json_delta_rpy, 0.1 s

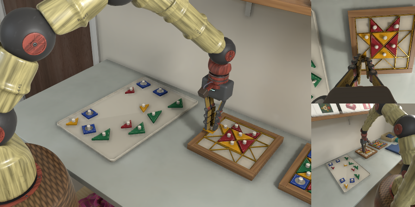R 699 -86 79, 0 1 -100, 23 -97 -1, 10. Base. Camera -62 -757 832, 51 66 -56, 80 -61 1

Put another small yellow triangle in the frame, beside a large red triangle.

{"arm": {"position": {"x": 0.5, "y": -2.4, "z": -1.3}, "grip": 0.06}}
